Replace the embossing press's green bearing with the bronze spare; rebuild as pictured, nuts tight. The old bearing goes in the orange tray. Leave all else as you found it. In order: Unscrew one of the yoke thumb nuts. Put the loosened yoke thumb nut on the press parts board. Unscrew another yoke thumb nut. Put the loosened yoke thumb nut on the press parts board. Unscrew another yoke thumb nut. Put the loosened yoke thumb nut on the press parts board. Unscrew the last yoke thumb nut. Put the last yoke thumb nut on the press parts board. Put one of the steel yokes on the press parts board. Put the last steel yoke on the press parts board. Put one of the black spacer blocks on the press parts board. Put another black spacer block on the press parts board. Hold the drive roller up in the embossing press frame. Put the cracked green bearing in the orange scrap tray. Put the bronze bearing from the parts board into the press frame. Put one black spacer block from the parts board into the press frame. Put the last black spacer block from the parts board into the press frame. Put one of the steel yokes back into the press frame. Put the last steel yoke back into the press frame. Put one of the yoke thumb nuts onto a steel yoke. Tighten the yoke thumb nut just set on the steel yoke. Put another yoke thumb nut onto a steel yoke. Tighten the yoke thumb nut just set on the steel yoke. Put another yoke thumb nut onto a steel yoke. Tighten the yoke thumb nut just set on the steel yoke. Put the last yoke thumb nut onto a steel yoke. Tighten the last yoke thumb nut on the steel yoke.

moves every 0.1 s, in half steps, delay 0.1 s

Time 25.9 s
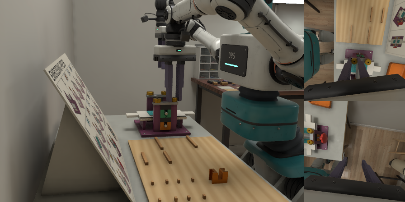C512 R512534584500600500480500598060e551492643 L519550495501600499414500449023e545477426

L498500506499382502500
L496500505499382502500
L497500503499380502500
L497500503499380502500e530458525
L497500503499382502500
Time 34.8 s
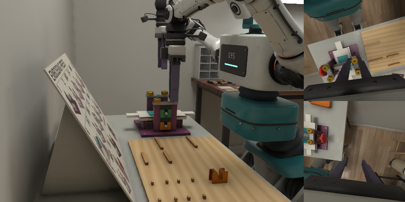C512 R512534584500600500480500598060e551492643 L519550495500600500496500400030e551467429

L500502500501614498500
L500500500500614500500e480532489
L500500500500612500500
L502500501500612500500
L500500500500612500500e484530492
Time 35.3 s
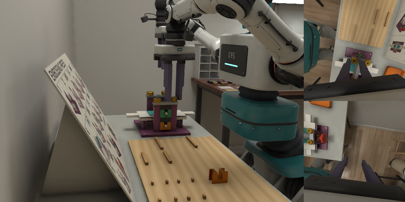C512 R512534584500600500480500598060e551492643 L519550496500600500410500457030e545477425

L500500500500612500500
L500500500501614498500
L500502500501614498500e488528498
L500502500500612500500
L500500500500612500500
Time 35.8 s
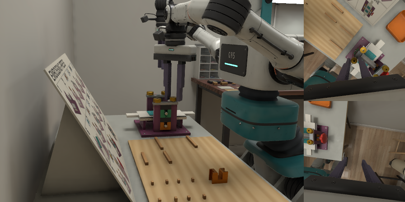C512 R512534584500600500480500598060e551492643 L519550496501600500420500560030e540486424

L500500500500606500469
L500500500500566500500
hold
hold
hold
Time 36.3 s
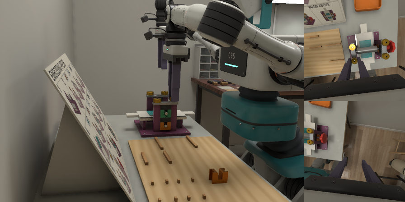C512 R512534584500600500480500598060e551492643 L519550495500600500480500598024e538492423

hold
L499500502500492500500
L499500502500452500500e506482502
L499500502500408500500
L499500502500388500500
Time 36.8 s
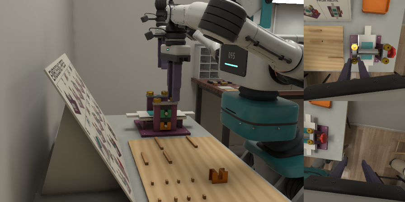C512 R512534584500600500480500598060e551492643 L519550495500600500456500590024e539490424

L499500502500386500500e513470504
L499500502500386500500
L499500504500386500500
L499500504498386499500e516464510
L499500504500386500500
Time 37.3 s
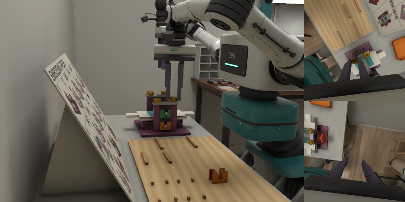C512 R512534584500600500480500598060e551492643 L519550495501600500400501503024e542483424

L499500504500386500500
L499500504500386500500
L499500504499386502500e521462513
L499500504499386502500
L499500504499386502500
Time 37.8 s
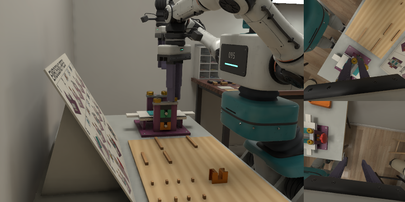C512 R512534584500600500480500598060e551492643 L519550495501600500451500413024e547473427

L499500504499386502500e524460523
L499500502500386500500
L499500502498386499500
L499500502498386499500e529460533
L499500502497386501500
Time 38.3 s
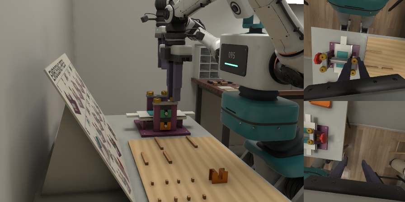C512 R512534584500600500480500598060e551492643 L519550495501600500554500416024e553463431

L499500502497386501500
L499500502500394500500
L499496502500436500500
L499494502500478500500
hold
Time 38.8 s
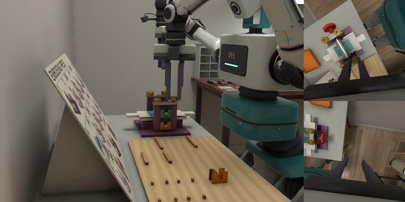C512 R512534584500600500480500598060e551492643 L519549495500600499599500484024e561455440

hold
hold
L504480495500512500500
L512464489500528500500
L527472477500556500500
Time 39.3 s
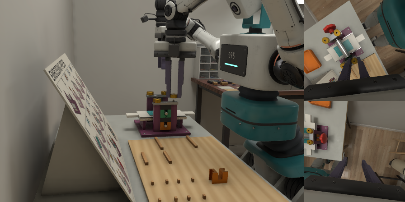C512 R512534584500600500480500598060e551492643 L519546495500600500598500478024e562454439

L539492465500584500500
L543500460501596498500
L543504460501596498500
L537510464498596499500e507532443
L534518469498598499500e501534452
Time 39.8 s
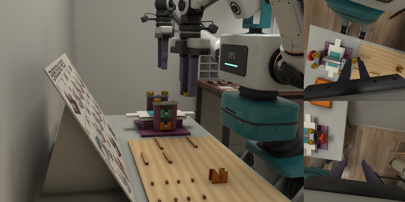C512 R512534584500600500480500598060e551492643 L530544485500600500551500414024e564460422

L530530474501598498500e491538457
L524542479501596498500
L519548481500596500500
L516552484500596500500
L518554485501596498500e483546475
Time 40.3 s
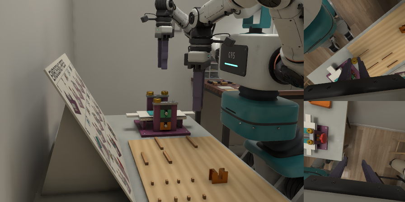C512 R512534584500600500480500598060e551492643 L537555479500600500460500408024e562471410

L517552487500596500500e486542478
L515546488500584500500e487538481
L512538489500566500500e491532484
L506522494500538500500e497518491
hold
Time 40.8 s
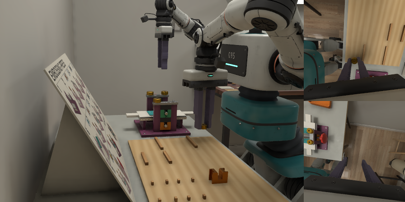C512 R512534584500600500480500598060e551492643 L541567475500600500408500461024e558483405

L500498500500502500500
hold
hold
L500516500
L500530500
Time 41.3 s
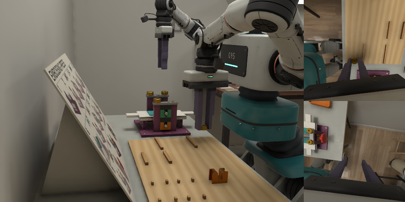C512 R512534584500600500480500598060e551492643 L540568475500600500407500463024e558483404

L500532500
L500526500
L500522500
L500516500500500500514
hold
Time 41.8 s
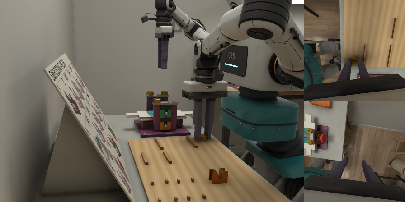C512 R512534584500600500480500598060e551492643 L540576475500600500407500463024e555487405

hold
L500500500
hold
hold
L500480500
L499460502500502500500
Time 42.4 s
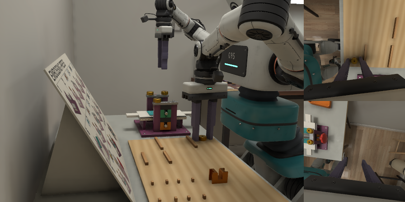C512 R512534584500600500480500598060e551492643 L541576475500600500407500463038e554487405

L497450503500512500500
L492448504500528500500e513480500
L483446507500556500500e505486504
L477448511500580500500e493496508
L475450513501590498500e486502510
